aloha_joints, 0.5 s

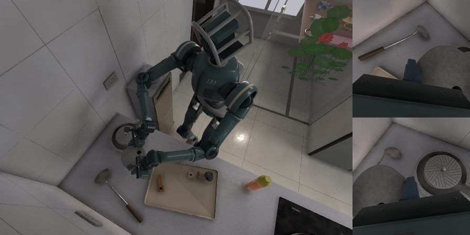R joints 81 8 -92 72 -137 86 90, 623 -46 187, 57 -27 -77, -38 -92 3, 0. L joints 54 11 -33 66 -144 70 -3, 691 106 180, 55 -28 -78, -47 -88 -1, 0. Torso joints 440. Base. Camera 638 422 1101, -32 -41 -85, -79 62 0
[0.943, 0.200, -0.584, 1.150, -2.517, 1.224, -0.045, 0.00, 1.418, 0.140, -1.605, 1.265, -2.390, 1.493, 1.579, 0.00, 0.440, 0.000, 0.000, 0.000]

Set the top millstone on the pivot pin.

[0.936, 0.183, -0.592, 1.205, -2.501, 1.235, -0.029, 0.00, 1.430, 0.110, -1.591, 1.263, -2.389, 1.474, 1.576, 0.00, 0.441, 0.006, -0.036, -0.241]
